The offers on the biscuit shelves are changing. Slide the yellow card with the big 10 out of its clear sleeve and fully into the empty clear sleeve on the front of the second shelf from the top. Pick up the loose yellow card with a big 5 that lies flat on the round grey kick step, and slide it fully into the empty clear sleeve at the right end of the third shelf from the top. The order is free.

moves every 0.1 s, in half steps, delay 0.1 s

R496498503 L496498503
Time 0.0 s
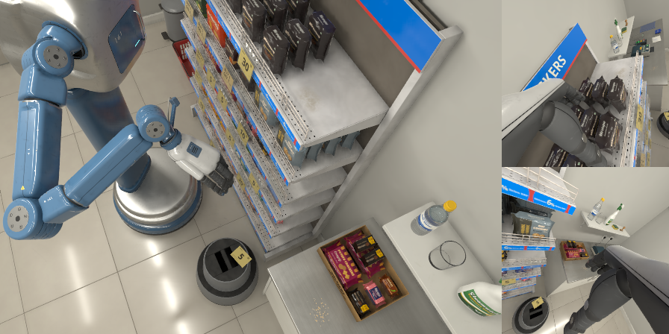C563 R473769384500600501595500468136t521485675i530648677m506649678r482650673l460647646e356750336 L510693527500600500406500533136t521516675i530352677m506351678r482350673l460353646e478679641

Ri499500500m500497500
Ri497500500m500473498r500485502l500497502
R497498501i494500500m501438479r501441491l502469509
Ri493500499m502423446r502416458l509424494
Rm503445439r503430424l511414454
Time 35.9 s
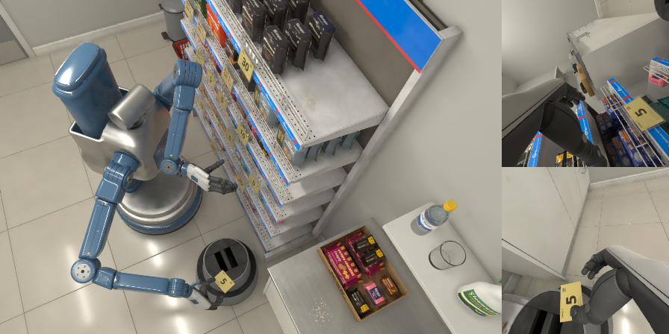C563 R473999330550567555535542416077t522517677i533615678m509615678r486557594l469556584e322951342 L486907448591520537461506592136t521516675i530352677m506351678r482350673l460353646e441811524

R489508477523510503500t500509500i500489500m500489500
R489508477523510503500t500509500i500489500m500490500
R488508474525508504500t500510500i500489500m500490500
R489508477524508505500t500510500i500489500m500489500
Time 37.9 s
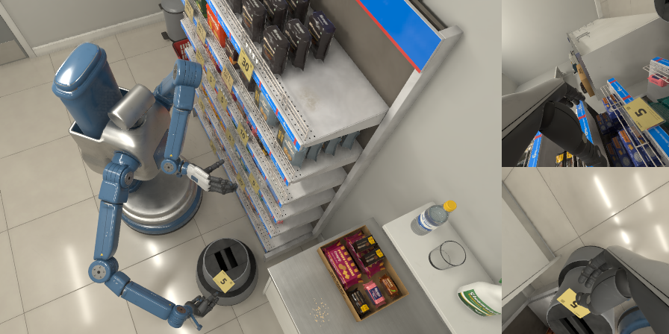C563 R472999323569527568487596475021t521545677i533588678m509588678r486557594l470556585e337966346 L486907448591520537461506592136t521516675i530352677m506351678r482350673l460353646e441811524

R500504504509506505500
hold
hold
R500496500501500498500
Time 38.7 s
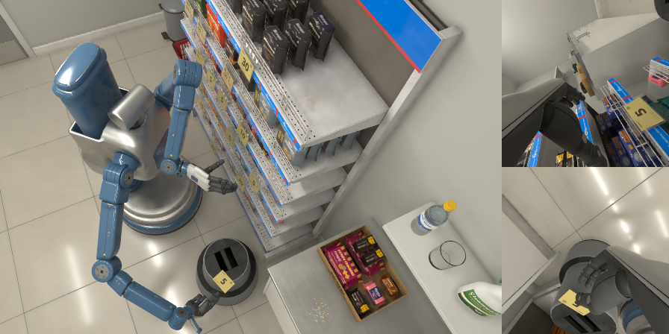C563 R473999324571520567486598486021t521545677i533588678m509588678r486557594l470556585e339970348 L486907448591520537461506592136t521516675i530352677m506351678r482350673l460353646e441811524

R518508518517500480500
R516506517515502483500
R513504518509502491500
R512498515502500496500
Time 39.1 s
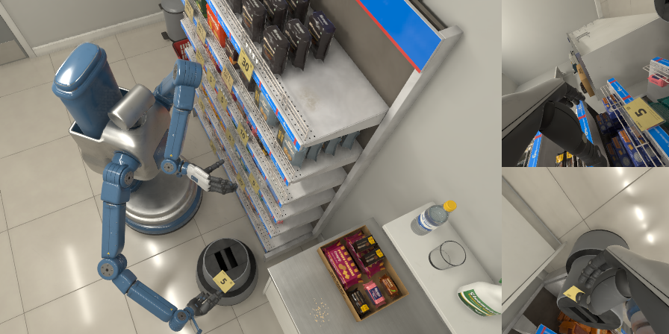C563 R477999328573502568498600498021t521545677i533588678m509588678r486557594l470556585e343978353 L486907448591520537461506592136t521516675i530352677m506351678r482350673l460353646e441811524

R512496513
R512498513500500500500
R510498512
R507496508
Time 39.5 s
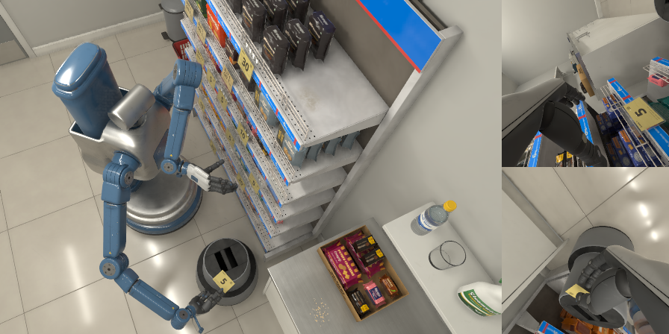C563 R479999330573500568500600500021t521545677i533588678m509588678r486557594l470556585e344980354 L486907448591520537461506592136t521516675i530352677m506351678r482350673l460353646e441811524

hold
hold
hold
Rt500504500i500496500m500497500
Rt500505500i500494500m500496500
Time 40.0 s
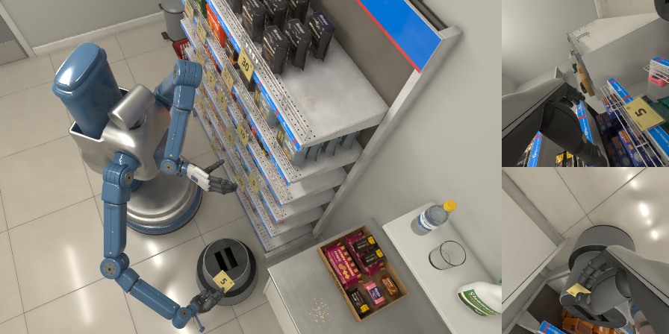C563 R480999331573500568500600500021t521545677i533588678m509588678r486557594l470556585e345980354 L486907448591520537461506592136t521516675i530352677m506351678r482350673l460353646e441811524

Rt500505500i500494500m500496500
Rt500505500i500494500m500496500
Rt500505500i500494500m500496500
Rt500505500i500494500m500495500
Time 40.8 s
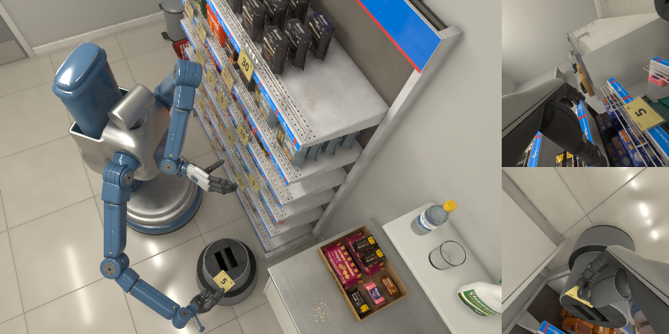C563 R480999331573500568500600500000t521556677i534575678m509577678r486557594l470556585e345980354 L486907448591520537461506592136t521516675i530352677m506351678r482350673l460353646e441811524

Rt501511496i499494498m500497497r500500497l501500497
Rt502517493i498491497m499494496r500500496l501501496
Rt502518493i497490496m499492496r500500496
R499496502r500500496l501501496 L499496502
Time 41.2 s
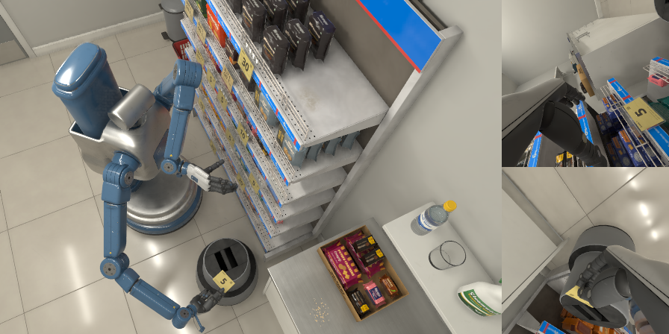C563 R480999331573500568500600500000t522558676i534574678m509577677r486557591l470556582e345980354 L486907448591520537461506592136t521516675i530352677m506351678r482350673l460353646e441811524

R499490502t502517494r500500496e508500506 L499490502e503496495
R499482502r500500496l501501497e508492506 L498482504e503488495
R499474502r500501496l500501497e507480504 L498476504e501480494
R499468502e506472501 L498470504e501474494
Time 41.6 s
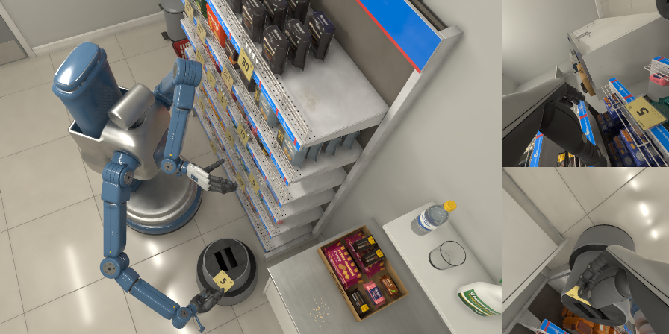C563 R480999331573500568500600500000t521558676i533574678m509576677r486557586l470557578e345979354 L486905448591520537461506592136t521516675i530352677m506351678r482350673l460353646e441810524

R499460502r500501496l500501497e506464501 L499460502e503466495
R499452502e506460501 L499454502e504460497
R499446502r499501497l500501497e504456500 L499448502e502458501
R499446502e503456499 L498448504e502458501
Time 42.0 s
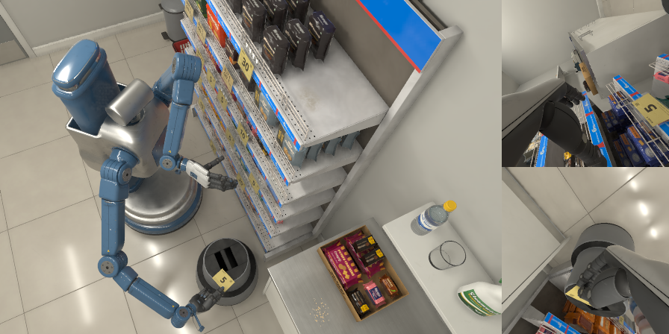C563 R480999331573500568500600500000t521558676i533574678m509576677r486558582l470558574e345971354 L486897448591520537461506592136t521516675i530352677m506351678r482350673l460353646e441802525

R499450502r499502498e504458500 L498450504e503458499
R499454502e508460502 L499456502e503460495
R499454502e506460501 L499454502e503460495
R499456502r500502499e508460502 L499456502e503462495
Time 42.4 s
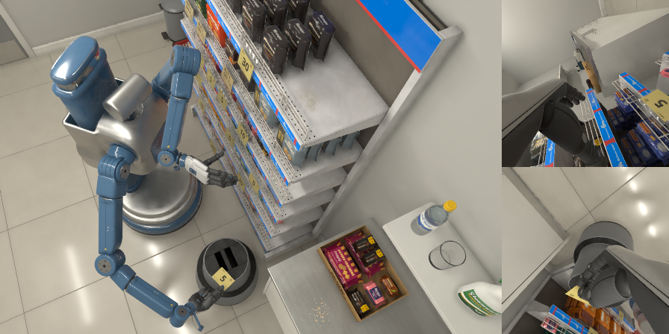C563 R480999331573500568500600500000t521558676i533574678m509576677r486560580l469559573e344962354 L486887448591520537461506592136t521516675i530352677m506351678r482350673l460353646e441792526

R499456502e508460502 L498456504e503462495
R499454502e506460501 L498456504e503460495
R499454502e508460502 L498456504e501460494
R499452502e506460501 L499454502e501460494
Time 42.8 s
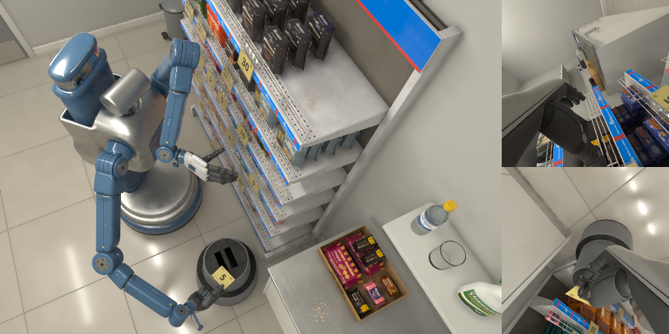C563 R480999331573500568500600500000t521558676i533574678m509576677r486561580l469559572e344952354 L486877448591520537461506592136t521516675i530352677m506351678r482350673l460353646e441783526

R499454502e508460502 L499456502e503462495
R499456502e508462502 L498458504e504462493
R499456502e508460502 L498456504e503460495
R499454502e508460502 L499456502e501460494
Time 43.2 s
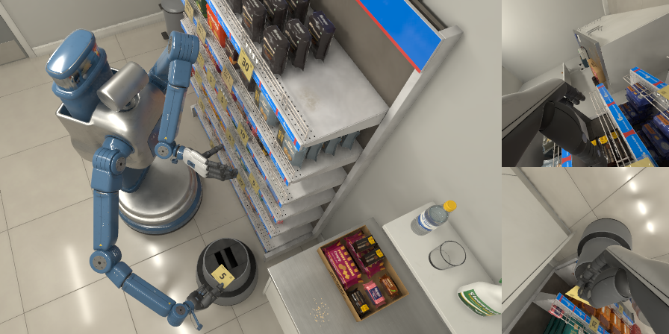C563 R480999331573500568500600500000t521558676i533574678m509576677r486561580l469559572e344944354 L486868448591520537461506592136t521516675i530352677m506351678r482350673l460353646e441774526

R499452502e506458501 L499454502e502460496
R499454502e506460501 L498456504e503462495
R499456502e508460502 L498456504e503462495
R499454502e508460502 L498456504e503462495
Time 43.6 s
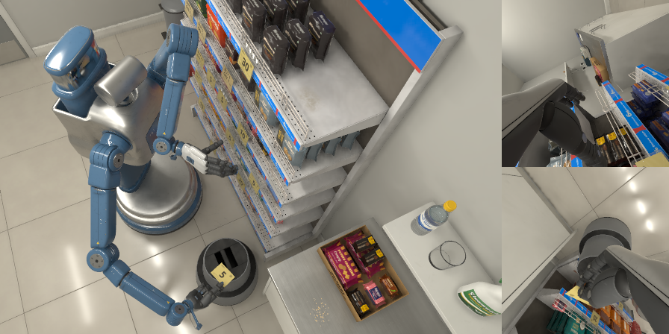C563 R480990331573500568500600500000t521558676i533574678m509576677r486561580l469559572e344934354 L486860448591520537461506592136t521516675i530352677m506351678r482350673l460353646e441765526

R499456502e508460502 L498456504e504462493
R497454501e508460502 L498456504e501460494
R499454502e508460502 L499456502e501460494
R499454502e506460501 L499456502e503462495
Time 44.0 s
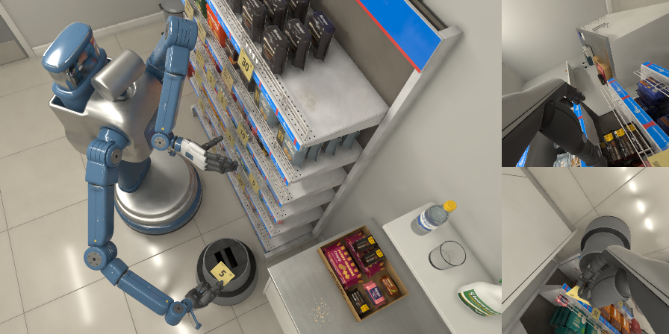C563 R480980331573500568500600500000t521558676i533574678m509576677r486561580l469559572e344925354 L486850448591520537461506592136t521516675i530352677m506351678r482350673l460353646e441756526

R499454502e506462501 L498456504e503462495
R499456502e508462502 L500458504e503462495
R499456502e508460502 L498456504e503462495
R499458502e508462502 L498458504e504464493
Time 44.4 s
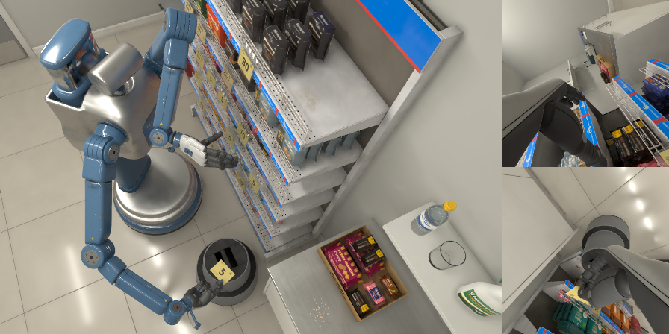C563 R480972331573500568500600500000t521558676i533574678m509576677r486561580l469559572e344916354 L486841448591520537461506592136t521516675i530352677m506351678r482350673l460353646e441747526

R499456502e508462502 L498458504e503462495
R498456504e508462502 L498458504e502462492
R498454504e508460502 L499454502e502460492
R499456502e508460502 L499456502e503462490
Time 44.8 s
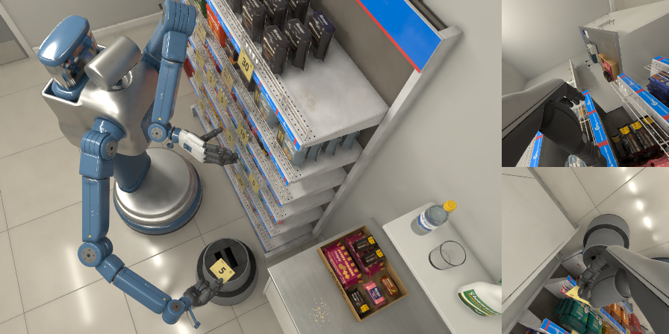C563 R480963331573500568500600500000t521558676i533574678m509576677r486561580l469559572e344908354 L486833448591520537461506592136t521516675i530352677m506351678r482350673l460353646e441738526

R499462502e512462504 L498464504e504464488
R499470502e512468504 L498472504e503470486
R499478502e510478503 L498480504e504480488
R499484502e508490502 L498488504e504492493
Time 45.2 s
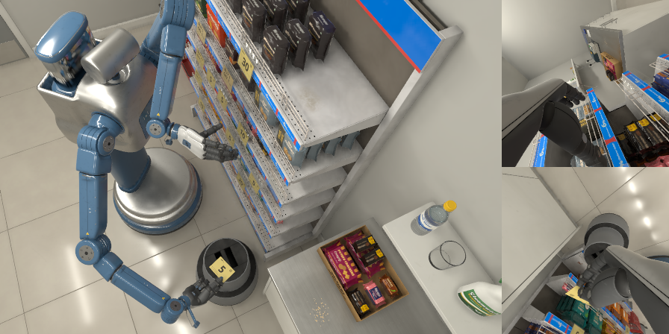C563 R480956331573500568500600500000t521558676i533574678m509576677r486561580l469559572e345899354 L486826448591520537461506592136t521516675i530352677m506351678r482350673l460353646e441730525

hold
hold
R497496501
hold
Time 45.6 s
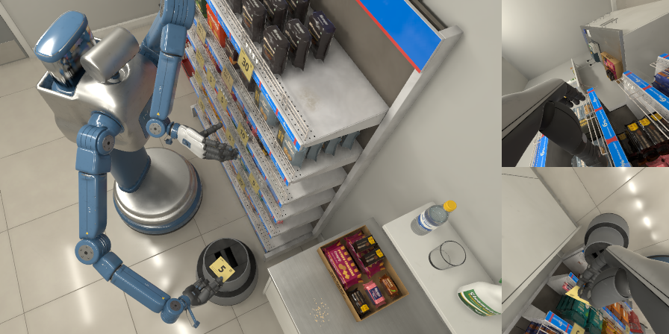C563 R481955331573500568500600500000t521558676i533574678m509576677r486561580l469559572e345898354 L486825448591520537461506592136t521516675i530352677m506351678r482350673l460353646e441729524

hold
hold
Re505484489
Re504472479
R499494502e503468477
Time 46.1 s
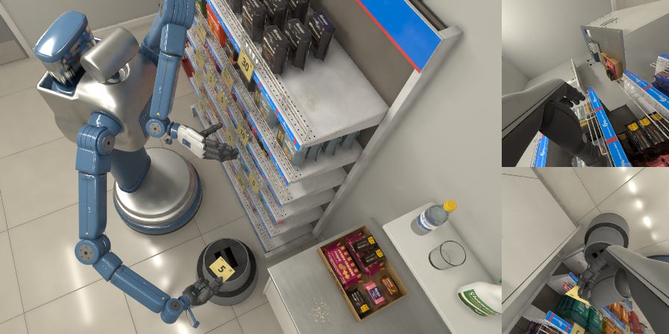C563 R480955331573500568500600500000t521558676i533574678m509576677r486561580l469559572e344897353 L486825448591520537461506592136t521516675i530352677m506351678r482350673l460353646e441729524

Re505470478
Re505470480
R500488509499502497500e496476487 L498496504
R509476527498508490500e473488495
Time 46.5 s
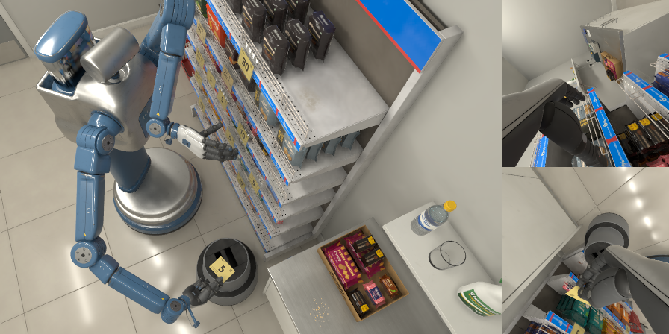C563 R481955332573500568500600500000t521558676i533574678m509576677r486561580l469559572e343890349 L486825448591520537461506592136t521516675i530352677m506351678r482350673l460353646e441729524

R517462551496514482500e453500505
R523448570495520475500
R527438579497524471500
R528438582497524471500
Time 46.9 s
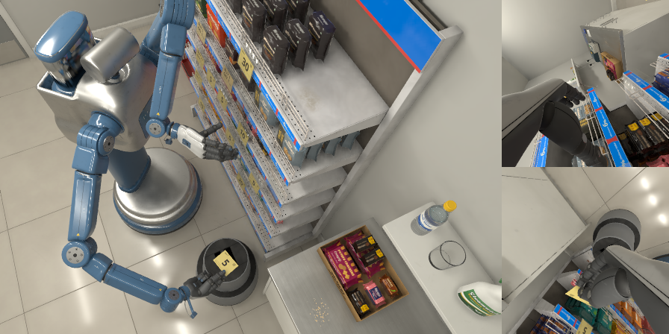C563 R484948340579493561511599497000t521558676i533574678m509576677r486561580l469559572e334888349 L486825448591520537461506592136t521516675i530352677m506351678r482350673l460353646e441729524

R530440582496524469500
R531440581496524469500
R530440582497524470500 L499498502
R531436581496524469500
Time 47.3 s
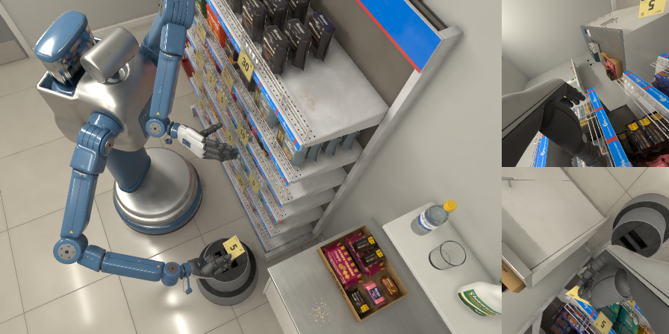C563 R491935356585478547531595489000t521558676i533574678m509576677r486561580l469559572e324891354 L486825448591520537461506592136t521516675i530352677m506351678r482350673l460353646e441729524

R528442586497524470500
R522448594502524470500i498490496m500494497
R513462603510520471500
R499484609516514477500
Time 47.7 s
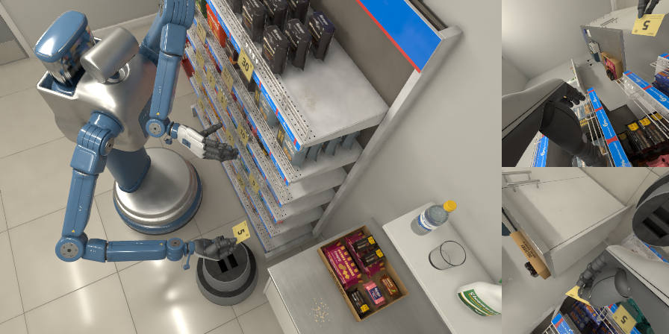C563 R497923372586460533548586481000t521558676i533573678m509576677r486561580l469559572e324895356 L486825448591520537461506592136t521516675i530352677m506351678r482350673l460353646e441729524

R488502613523510480500e483610608
R476514613529506483500e477604616
R472520613530504484500e483578597
R472522613530502486500e493554572
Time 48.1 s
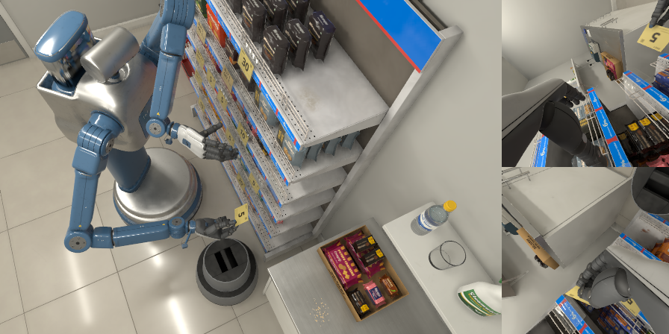C563 R495922394581444518558581490000t521558676i534573678m509576677r486561580l469559572e321912373 L486825448591520537461506592136t521516675i530352677m506351678r482350673l460353646e441729524

R474520614530502486500e502540555
R472524613530502486500
R473520612530502486500
R481510609531502482500
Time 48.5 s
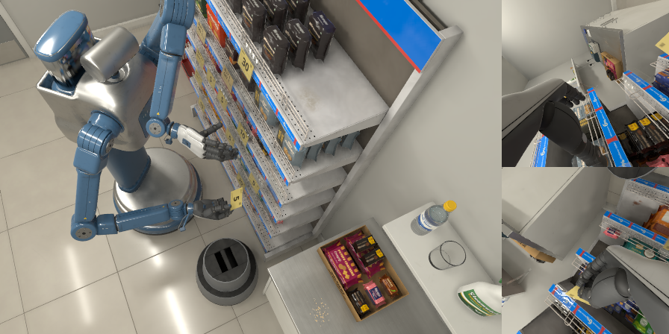C563 R489927416575434502566575505000t521558676i534573678m509576677r486561580l469559572e320923388 L486825448591520537461506592136t521516675i530352677m506351678r482350673l460353646e441729524

R494492600529500479500
R512468582526500475500
R527450565523500471500
R539434551520502470500
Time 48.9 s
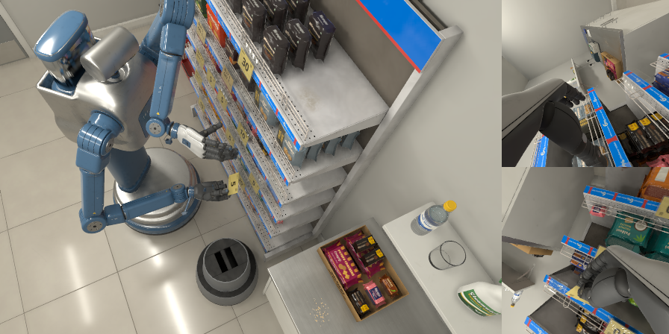C563 R487925436564425485577561519000t521558676i534573678m509576677r486561580l469559572e326931399 L486825448591520537461506592136t521516675i530352677m506351678r482350673l460353646e441729524

R545426545518502469500
R548422542520500470500
R549424545520500470500
R551434550516502472500
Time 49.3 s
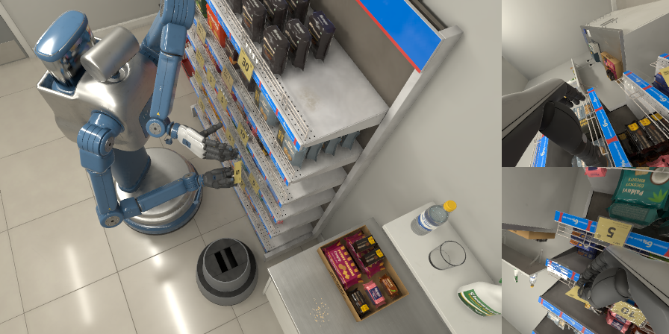C563 R496910445545415471589538526000t521558676i534573678m509576677r486561580l469559572e344938409 L486825448591520537461506592136t521516675i530352677m506351678r482350673l460353646e441729524

R548450551513502479500
R539474547505500489500
R530492538502498496500
R520500531
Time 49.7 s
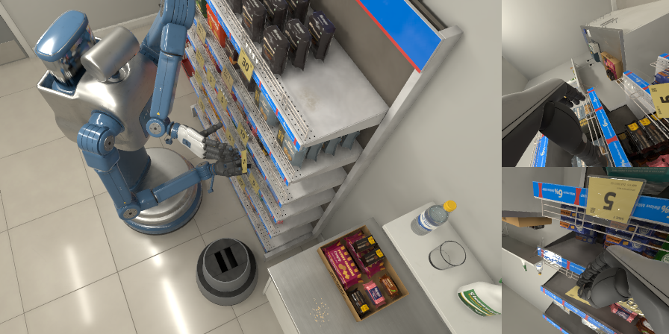C563 R505899455531413462594521528000t521558676i534573678m509576677r486561580l469559572e361941420 L486825448591520537461506592136t521516675i530352677m506351678r482350673l460353646e441729524

R514500521
R506500510
hold
hold
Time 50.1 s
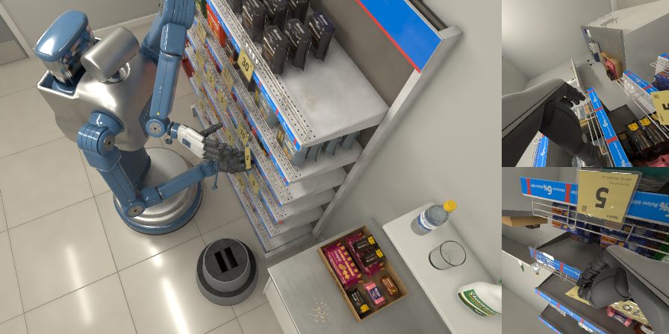C563 R508899459531413462594521528000t521558676i534573678m509576677r486561580l469559572e365941423 L486825448591520537461506592136t521516675i530352677m506351678r482350673l460353646e441729524

hold
hold
Re520492474
Re535484453
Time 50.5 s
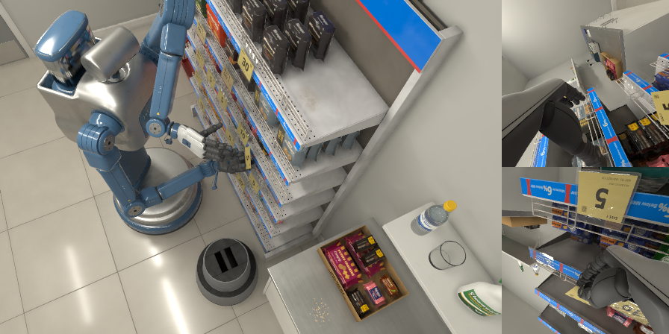C563 R508900459531413463593521528000t521558676i534573678m509576677r486561580l469559572e365941423 L486825448591520537461506592136t521516675i530352677m506351678r482350673l460353646e441729524

Re541478445
Re544478448
Re546476449
R499496502e549474453
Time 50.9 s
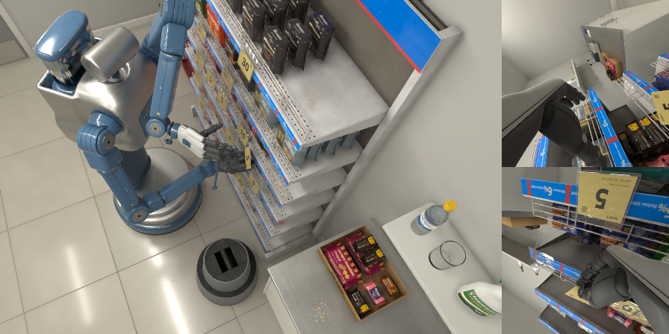C563 R508900459532413463593522528000t521558676i534573678m509576677r486561580l469559572e372937412 L486825448591520537461506592136t521516675i530352677m506351678r482350673l460353646e441729524

Re549470455
Re550468458
R499496502t503517494e553468462
Re555466463
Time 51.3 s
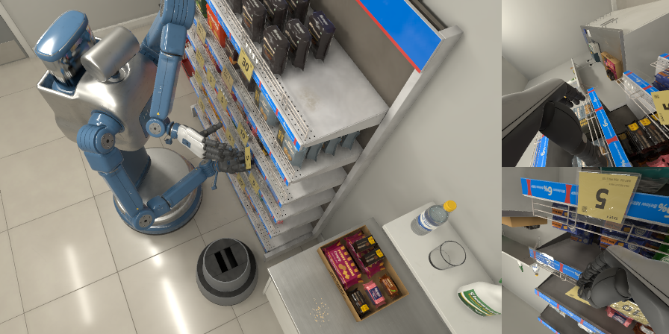C563 R508900459532413463593522529000t521558676i534573678m509576677r486561580l469559572e381931402 L486825448591520537461506592136t521516675i530352677m506351678r482350673l460353646e441729524

Re555466467
Re555464472
Re566454466
Re580442457
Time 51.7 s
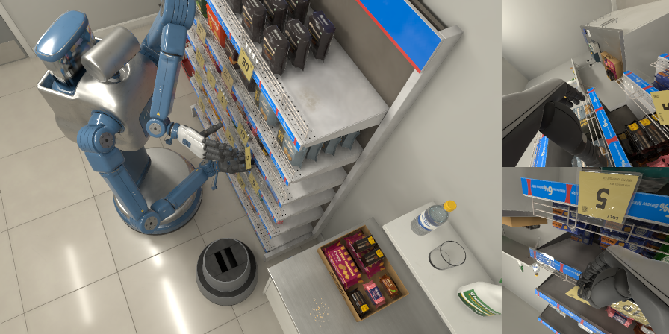C563 R509900459532413463593522528000t522558676i534573678m509576677r486561580l469559572e388927396 L486825448591520537461506592136t521516675i530352677m506351678r482350673l460353646e441729524

hold
R500498500501502498500
hold
hold
